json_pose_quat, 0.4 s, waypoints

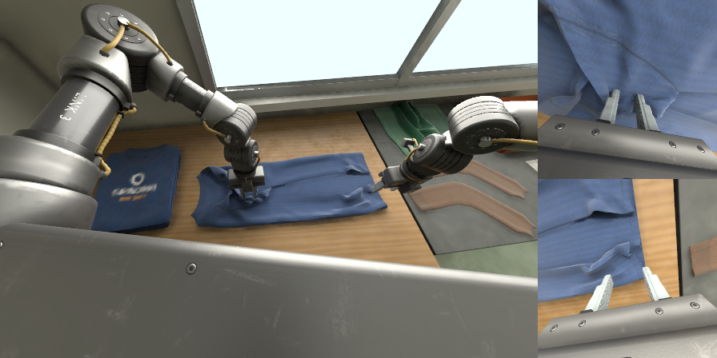R 415 -339 92, 10 2 -99, 23 -97 0, 52. L 379 102 29, -14 -3 -99, 23 -97 0, 28. Base. Head 6 60. Camera 116 6 612, 49 5 -87, 10 -99 0
{"right": {"position": [0.415, -0.339, 0.092], "rotation": [0.004, -0.992, -0.114, -0.051], "gripper": 0.052}, "left": {"position": [0.379, 0.102, 0.029], "rotation": [0.008, 0.990, 0.116, -0.073], "gripper": 0.028}, "base": [0.000, 0.000, 0.000], "head": [0.100, 1.051]}

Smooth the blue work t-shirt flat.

{"right": {"position": [0.416, -0.339, 0.092]}, "left": {"position": [0.367, 0.103, 0.032]}, "head": [0.098, 1.051]}
